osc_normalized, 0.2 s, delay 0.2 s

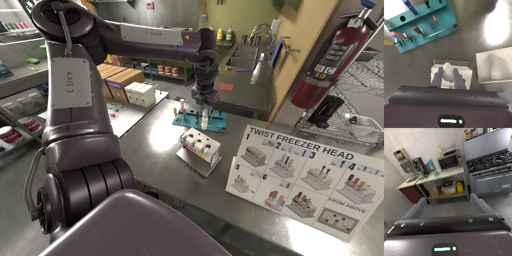R 110 -656 452, 49 -83 -26, -87 -43 -24, 110. L 522 311 257, 19 0 -98, 1 -100 0, 25. Base. Head 40 44. Camera 116 53 613, 55 47 -69, 65 -76 0

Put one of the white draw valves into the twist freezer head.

[0.000, 0.000, 0.000, 0.000, 0.000, 0.000, -1.00, -0.058, -0.055, 0.025, 0.000, 0.002, -0.027, 1.00, 0.000, 0.000, 0.000, 0.000, 0.000]
